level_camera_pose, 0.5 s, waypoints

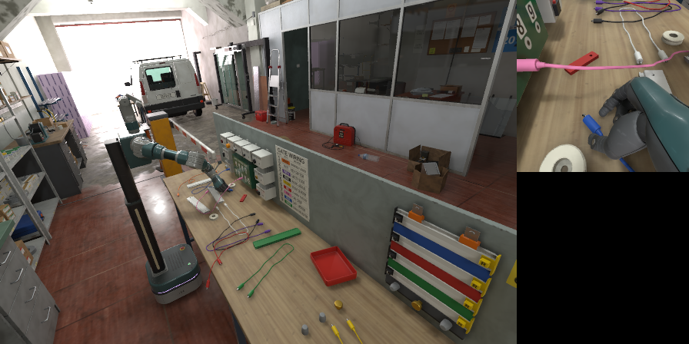R -313 886 1586, 57 81 13, 17 4 -98, 17, tips 15 25 125, 15 69 125, 6 44 70, -10 40 64, -21 40 57. Base. Camera 1763, -5 44 90, 99 11 0
R422721647557581513517504402017t500500500i500500500m500500500r500500500l500500500 B500500500

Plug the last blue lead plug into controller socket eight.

R418714646557581513517504402017t500499500m500500504r500500501l500499502
